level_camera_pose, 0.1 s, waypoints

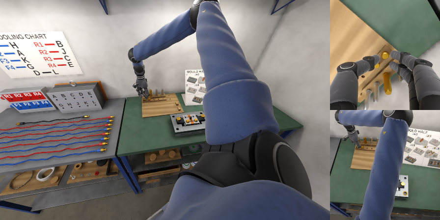R -183 536 817, 1 99 10, -74 -7 67, 23, tips 0 -24 177, 15 22 178, -15 22 178. Base. Head -44 40. Camera 608, 0 65 76, 100 0 0
R454634454501599510426493567023t500500500i500500500m500500500 B500500500 E500500

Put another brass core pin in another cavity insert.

R455639454501599510426494567023 E504501
